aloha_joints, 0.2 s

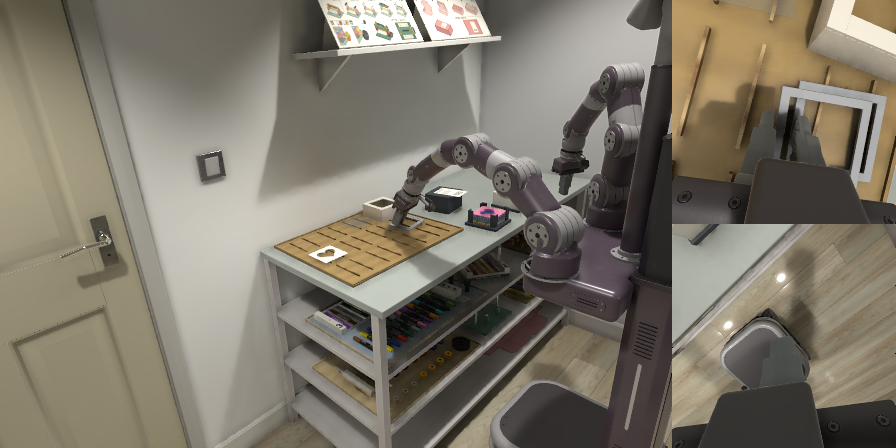R joints 43 -12 26 121 3 39 -16, 270 -373 914, 9 -5 -99, -48 -88 -1, 0. L joints -13 48 13 62 -9 28 26, 675 63 840, 48 -3 -88, 8 -99 8, 19. Torso joints 581. Base. Camera -349 1191 1445, 72 -58 -37, -65 -75 -8
[-0.228, 0.844, 0.221, 1.085, -0.162, 0.496, 0.449, 0.21, 0.744, -0.206, 0.453, 2.112, 0.049, 0.681, -0.279, 0.00, 0.581, 0.000, 0.000, 0.000]

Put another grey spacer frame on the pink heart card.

[-0.224, 0.848, 0.233, 1.093, -0.156, 0.467, 0.445, 0.21, 0.744, -0.206, 0.454, 2.112, 0.049, 0.680, -0.279, 0.00, 0.581, 0.000, 0.000, 0.000]
